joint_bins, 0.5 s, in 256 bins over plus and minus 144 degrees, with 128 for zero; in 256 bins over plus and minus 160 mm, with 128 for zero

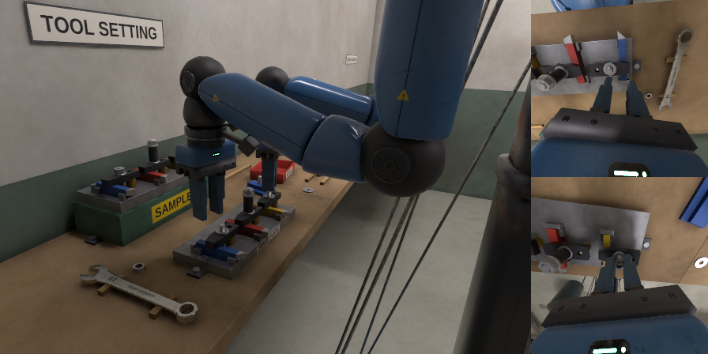R joints -30 -2 108 0 -106 -166, 371 -46 93, 0 0 -100, 28 -96 0, 18. L joints -8 -6 115 0 -109 -7, 389 173 111, 0 0 -100, 26 97 0, 27. Torso joints 826. Base. Camera 50 645 375, 41 -85 -33, -90 -44 3

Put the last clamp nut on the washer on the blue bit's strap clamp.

128 128 128 128 128 128 28 135 134 119 128 131 161 74 128 128 128 128
